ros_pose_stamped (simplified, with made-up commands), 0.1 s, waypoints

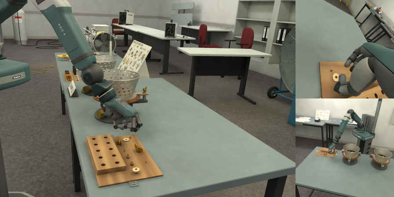R 646 150 35, 1 9 -100, 99 10 2, 12, tips 17 27 105, 18 66 107, 6 44 74. Base. Camera 1071 -599 459, -40 86 -32, 90 44 5
pose: {position: {x: 0.6462, y: 0.1497, z: 0.0349}, orientation: {x: -0.669, y: -0.741, z: -0.037, w: 0.027}}
gripper: {position: 0.0121}
thumb: {thumb_x: 0.0168, thumb_y: 0.0274, thumb_z: 0.1055}
index: {index_x: 0.0176, index_y: 0.0655, index_z: 0.1069}
middle: {middle_x: 0.0061, middle_y: 0.0436, middle_z: 0.0737}
base: {forward: 0.0000, left: 0.0000, turn_left: 0.000}

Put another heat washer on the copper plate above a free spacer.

pose: {position: {x: 0.6453, y: 0.1494, z: 0.0348}, orientation: {x: -0.668, y: -0.743, z: -0.036, w: 0.026}}
gripper: {position: 0.0177}
thumb: {thumb_x: 0.0165, thumb_y: 0.0239, thumb_z: 0.1067}
index: {index_x: 0.0170, index_y: 0.0695, index_z: 0.1083}
middle: {middle_x: 0.0066, middle_y: 0.0432, middle_z: 0.0737}
base: {forward: 0.0002, left: 0.0000, turn_left: -0.001}
